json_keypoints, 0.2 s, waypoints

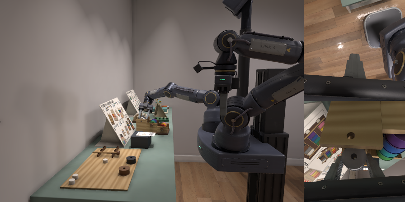R 541 -499 112, 16 70 -70, -99 9 -14, 49. L 152 362 323, 0 0 -100, -34 -94 0, 0. Base. Camera 325 1040 444, 9 -99 -13, -100 -9 0
{"right": {"points": [522.0, -582.9, 195.3, 575.2, -502.0, 116.5, 507.5, -496.1, 106.8]}, "left": {"points": [152.5, 362.2, 442.7, 148.7, 352.7, 322.7, 155.6, 371.5, 322.7]}, "base": [0.0, 0.0, 0.000]}

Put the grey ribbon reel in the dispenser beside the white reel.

{"right": {"points": [522.9, -581.0, 188.9, 580.4, -500.8, 110.1, 502.7, -494.1, 99.5]}, "left": {"points": [152.4, 362.5, 442.7, 148.5, 352.7, 322.7, 155.5, 371.9, 322.6]}}
